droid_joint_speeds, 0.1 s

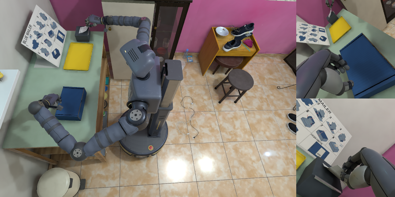R joints 106 100 -122 78 16 14 61, 509 -695 132, 64 -18 -75, 77 4 64, 0, tips 15 42 123, 21 54 125, 4 54 124, -13 50 121, -27 53 110. L joints 77 32 -65 81 103 -77 -46, 570 80 158, 3 -3 -100, 2 100 -3, 26, tips 15 -26 125, 21 -67 125, 4 -67 125, -12 -67 121, -28 -70 109. Torso joints 604. Base. Camera 88 562 1184, -8 -47 -88, -100 1 8

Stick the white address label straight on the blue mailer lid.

[-1.32, 0.09, 1.56, 0.33, -1.07, -0.20, 1.25, 1.00, 0.000, 0.000, 0.000, 0.000, 0.000, 0.000, 0.000, 0.000, 0.000, 0.000, 0.000, 0.000, 0.000, 0.000, 0.000, 0.00, 0.00, 0.00, 0.01, 0.00, 0.00, 0.01, 0.73, 0.000, 0.000, 0.000, 0.000, 0.000, 0.000, 0.000, 0.000, 0.000, 0.000, 0.000, 0.000, 0.000, 0.000, 0.000, 0.000, 0.000, 0.000, 0.00]
